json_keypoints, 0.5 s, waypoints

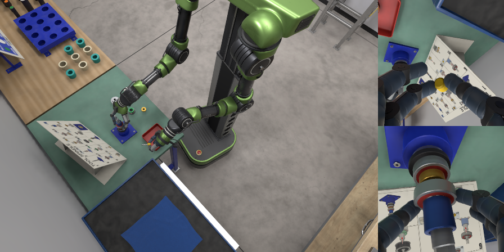R 620 -82 966, 43 39 -82, -52 85 13, 47, tips 0 -32 147, 12 23 146, -12 40 147. L 525 182 1131, 51 -27 -82, 75 61 26, 12, tips 0 12 146, 12 -24 147, -12 -11 147. Base. Camera 591 595 2257, -23 -33 -92, -86 51 3
{"right": {"points": [568.2, -128.2, 1064.0, 637.4, -110.2, 962.0, 602.6, -53.5, 970.4], "thumb": [0.0, -32.4, 146.9], "index": [11.5, 23.0, 145.7], "middle": [-11.5, 40.4, 146.7]}, "left": {"points": [464.2, 214.9, 1228.8, 537.1, 191.9, 1134.9, 512.8, 172.2, 1126.5], "thumb": [0.0, 12.0, 145.8], "index": [11.5, -23.7, 146.6], "middle": [-11.5, -11.1, 147.5]}, "base": [0.0, 0.0, 0.000]}

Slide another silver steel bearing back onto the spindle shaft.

{"right": {"points": [567.6, -128.6, 1053.2, 632.9, -104.4, 952.1, 606.0, -60.4, 958.6], "thumb": [0.0, -20.5, 144.7], "index": [11.5, 4.5, 139.4], "middle": [-11.5, 40.0, 146.6]}, "left": {"points": [464.1, 215.3, 1228.8, 532.3, 188.4, 1133.2, 517.3, 176.2, 1128.1], "thumb": [0.0, 4.4, 142.9], "index": [11.5, -24.4, 147.1], "middle": [-11.5, 0.5, 143.1]}}
